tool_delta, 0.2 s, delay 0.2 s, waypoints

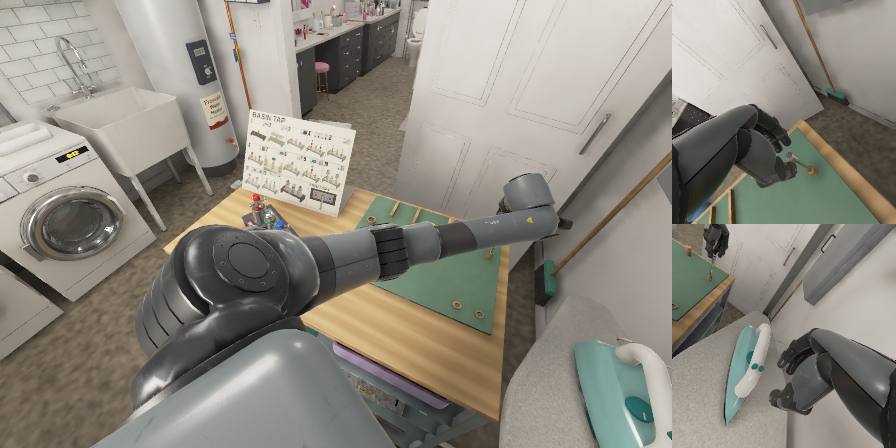R 525 437 9, 0 100 0, 69 0 73, 34, tips 17 21 123, 26 72 125, 6 72 125, -15 72 121. L 470 537 509, 1 100 1, -59 1 -80, 24, tips 17 -27 123, 25 -68 125, 6 -68 124, -13 -40 66. Base. Head 54 45. Camera 1546, 0 71 71, 100 0 0

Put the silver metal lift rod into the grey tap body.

R500500500501500500501t500501500i500500500m500500500r500500500 L502500513500500500498t500501500i500499500m500499500r500500501 B500500500 E501500
